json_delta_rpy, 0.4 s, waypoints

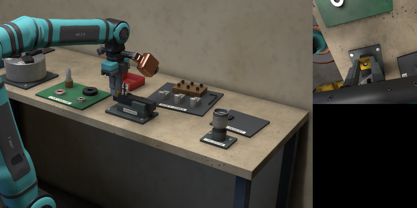R 429 194 936, 1 -1 -100, 83 56 0, 24. Base. Camera -114 -1484 1679, 35 84 -41, 93 -38 2

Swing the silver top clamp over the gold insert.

{"arm": {"position": {"x": -0.4, "y": 0.5, "z": 4.0}, "grip": 0.36}, "base": {"forward": 0.1, "left": -0.1, "turn_left": 0.0}}
